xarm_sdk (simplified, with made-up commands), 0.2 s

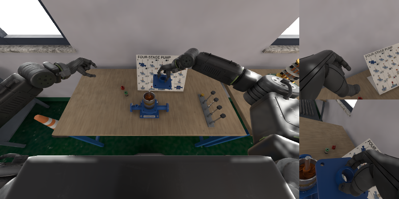R 563 -79 1090, -14 15 -98, 75 67 0, 34, tips 13 16 104, 21 62 105, 5 63 105, -9 36 47, -18 35 43. L 517 280 1191, 29 -50 -81, -94 0 -34, 24, tips 13 -14 104, 13 -64 105, 6 -37 63, -8 -34 56, -18 -33 50. Base. Head 0 57. Camera 126 1 1536, 54 0 -84, 0 -100 0
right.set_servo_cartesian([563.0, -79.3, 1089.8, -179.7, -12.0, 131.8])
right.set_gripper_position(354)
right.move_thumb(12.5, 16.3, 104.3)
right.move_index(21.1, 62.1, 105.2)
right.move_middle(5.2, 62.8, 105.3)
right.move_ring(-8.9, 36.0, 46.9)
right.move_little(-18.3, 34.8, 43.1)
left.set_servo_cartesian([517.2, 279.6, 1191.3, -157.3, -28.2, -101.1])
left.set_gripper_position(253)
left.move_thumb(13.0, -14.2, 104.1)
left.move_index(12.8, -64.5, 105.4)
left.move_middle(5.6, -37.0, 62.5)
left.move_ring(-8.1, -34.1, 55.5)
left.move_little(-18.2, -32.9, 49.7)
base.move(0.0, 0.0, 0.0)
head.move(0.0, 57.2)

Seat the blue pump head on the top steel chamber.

right.set_servo_cartesian([569.5, -68.2, 1104.0, -180.3, -11.9, 135.0])
right.set_gripper_position(193)
right.move_thumb(16.9, 52.6, 89.9)
right.move_index(17.5, 43.0, 100.1)
right.move_middle(4.7, 44.5, 98.6)
right.move_ring(-9.1, 36.2, 46.6)
right.move_little(-17.8, 34.1, 43.6)
left.set_servo_cartesian([516.4, 279.7, 1191.8, -157.2, -28.2, -101.2])
left.move_thumb(13.1, -14.1, 104.1)
left.move_index(12.8, -64.0, 105.4)
left.move_middle(5.7, -37.0, 62.6)
left.move_ring(-8.1, -33.8, 54.8)
left.move_little(-18.1, -32.9, 49.7)
base.move(0.1, -0.1, 0.0)
